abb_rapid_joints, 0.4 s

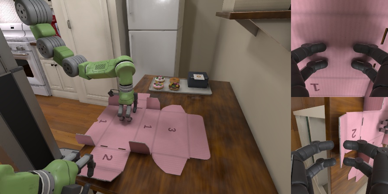R joints 29 25 43 25 160 142 14, 559 -304 64, 0 62 -78, 0 78 62, 15, tips 18 -16 130, 18 14 129, -18 14 129, -18 -14 129. L joints -16 16 33 53 134 129 59, 562 59 1, -1 0 -100, 0 100 0, 46, tips 18 31 131, 18 -31 130, -18 -30 130, -18 31 130. Torso joints 677. Base. Camera 779 -501 444, -20 85 -49, 98 21 -3
T_ROB_R: MoveAbsJ [28.5,24.9,43.1,25.0,160.2,141.5,13.7], vmax, fine, tool0;
T_ROB_R: g_MoveTo 14.8;
T_ROB_R: Set_thumb [18.4,-16.5,129.9];
T_ROB_R: Set_index [18.4,14.3,129.2];
T_ROB_R: Set_middle [-18.4,14.1,129.2];
T_ROB_R: Set_ring [-18.4,-14.4,129.2];
T_ROB_L: MoveAbsJ [-15.7,16.3,33.1,53.0,133.7,129.3,59.1], vmax, fine, tool0;
T_ROB_L: g_MoveTo 45.6;
T_ROB_L: Set_thumb [18.4,31.0,131.0];
T_ROB_L: Set_index [18.4,-30.6,130.5];
T_ROB_L: Set_middle [-18.4,-30.3,130.3];
T_ROB_L: Set_ring [-18.4,31.3,130.3];
Set_torso [677.4];
Set_base [0.0,0.0,0.0];

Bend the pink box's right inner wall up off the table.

T_ROB_R: MoveAbsJ [24.7,22.4,34.2,36.5,163.9,137.4,20.1], vmax, fine, tool0;
T_ROB_R: g_MoveTo 20.2;
T_ROB_R: Set_thumb [18.4,-17.7,130.7];
T_ROB_R: Set_index [18.4,18.5,130.7];
T_ROB_R: Set_middle [-18.4,17.2,130.5];
T_ROB_R: Set_ring [-18.4,-17.2,130.5];
T_ROB_L: MoveAbsJ [-15.7,16.3,34.5,48.8,135.2,127.3,60.3], vmax, fine, tool0;
T_ROB_L: g_MoveTo 49.6;
T_ROB_L: Set_thumb [18.4,30.4,131.9];
T_ROB_L: Set_index [18.4,-35.7,133.5];
T_ROB_L: Set_middle [-18.4,-41.6,135.3];
T_ROB_L: Set_ring [-18.4,42.9,136.3];
Set_torso [672.2];
Set_base [0.0,-0.1,0.0];
